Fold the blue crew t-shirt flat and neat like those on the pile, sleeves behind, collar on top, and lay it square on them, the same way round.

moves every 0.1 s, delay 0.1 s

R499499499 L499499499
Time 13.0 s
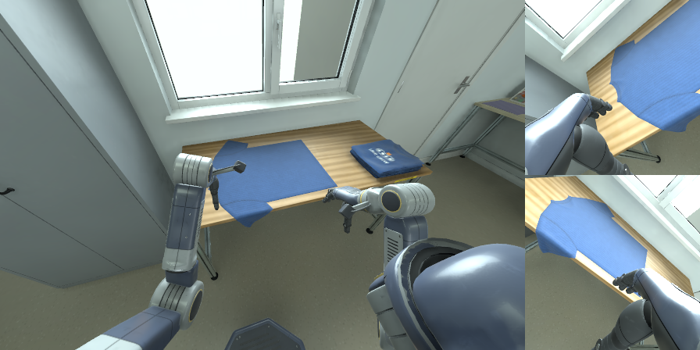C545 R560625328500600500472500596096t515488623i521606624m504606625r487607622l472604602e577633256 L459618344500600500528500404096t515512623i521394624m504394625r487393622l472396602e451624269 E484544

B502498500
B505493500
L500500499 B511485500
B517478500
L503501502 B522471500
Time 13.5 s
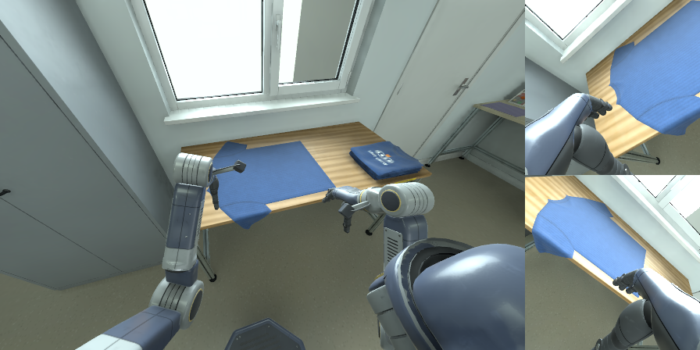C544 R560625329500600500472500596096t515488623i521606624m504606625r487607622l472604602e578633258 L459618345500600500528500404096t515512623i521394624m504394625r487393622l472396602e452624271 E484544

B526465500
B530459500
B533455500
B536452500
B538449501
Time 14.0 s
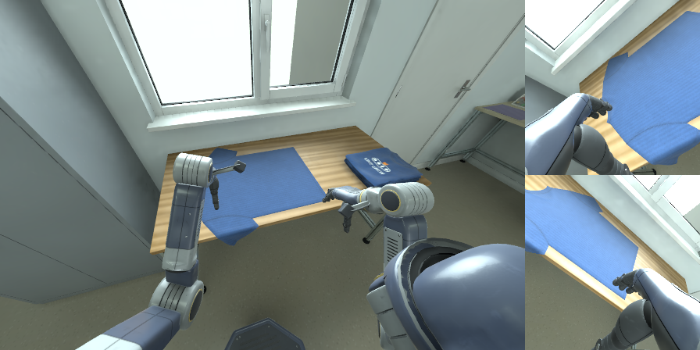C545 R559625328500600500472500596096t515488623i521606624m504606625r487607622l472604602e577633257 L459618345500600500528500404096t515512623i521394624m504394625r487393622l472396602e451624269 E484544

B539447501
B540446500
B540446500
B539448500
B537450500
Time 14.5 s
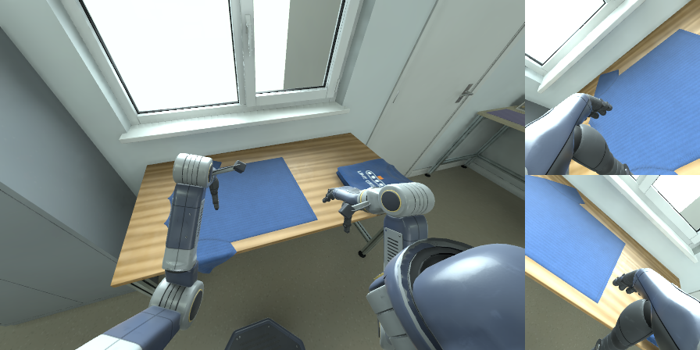C545 R559625328500600500472500596096t515488623i521606624m504606625r487607622l472604602e577633256 L459618344500600500528500404096t515512623i521394624m504394625r487393622l472396602e451624268 E484544

B535453500
B533457500
R499499497 B529462500
B524467500
B520473500
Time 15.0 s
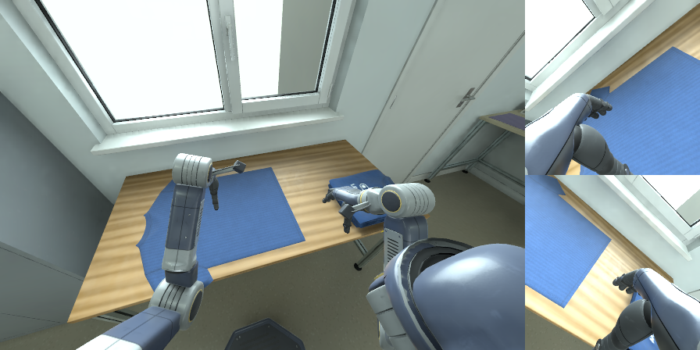C545 R559625327500600499472500596096t515488623i521606624m504606625r487607622l472604602e575633253 L458618344500600500528500404096t515512623i521394624m504394625r487393622l472396602e449624266 E484544

B515480500
B509487500
B504494500
hold
hold
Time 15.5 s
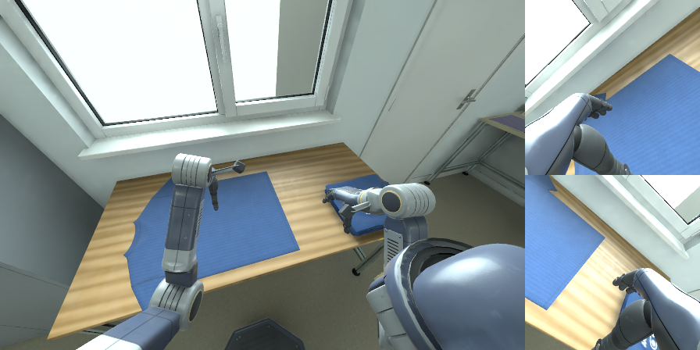C545 R559625327500600500472500596096t515488623i521606624m504606625r487607622l472604602e576633255 L458618344500600500528500404096t515512623i521394624m504394625r487393622l472396602e451624268 E484544

hold
hold
hold
hold
hold
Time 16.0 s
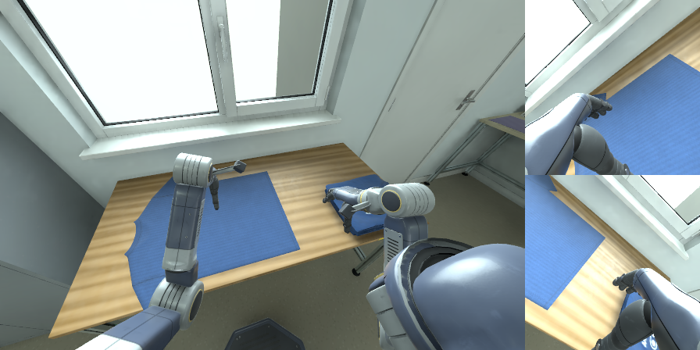C545 R559625328500600500472500596096t515488623i521606624m504606625r487607622l472604602e577633256 L459618344500600500528500404096t515512623i521394624m504394625r487393622l472396602e451624269 E484544

hold
hold
E501501
E513510
E537527
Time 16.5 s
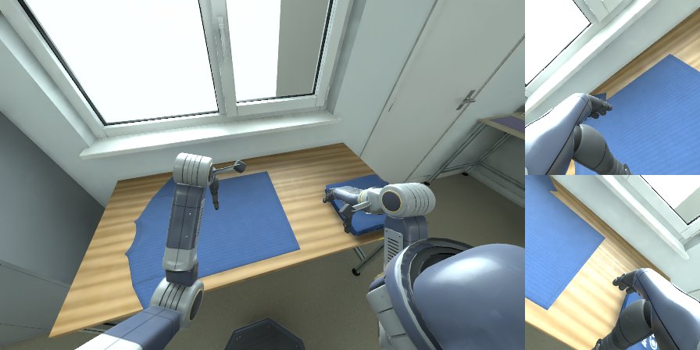C545 R561625327500600500473500596096t515488623i521606624m504606625r487607622l472604602e577633255 L460618345500600500527500404096t515512623i521394624m504394625r487393622l472396602e452624270 E484545

E559542
E563546
E546533
hold
hold
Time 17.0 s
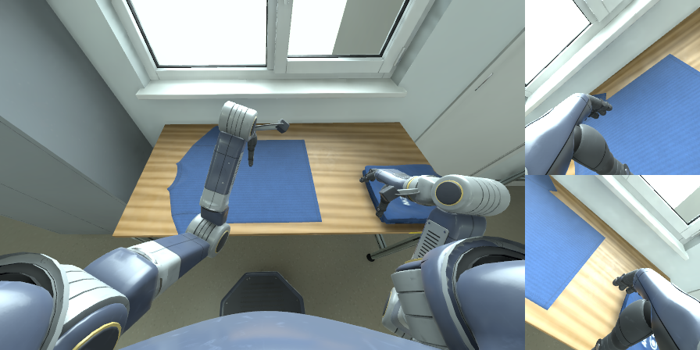C556 R585621310500600500499500600096t515488623i521606624m504606625r487607622l472604602e582628236 L492614353500600500501500400096t515512623i521394624m504394625r487393622l472396602e465619282 E499556

hold
hold
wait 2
R497500499500499500500t500503501i500497501m500497500r500497500l500498501 L496500496t500497501i500503501m500503500r500503500l500502501
R496502500500498500500t500511501i500489501m500488500r500488500l500491504 L493501494t500489501i500511501m500512500r500512500l500509504
R494503501500497500500t500512501i500489501m500488500r500488500 L490502492t500488501i500511501m500512500r500512500
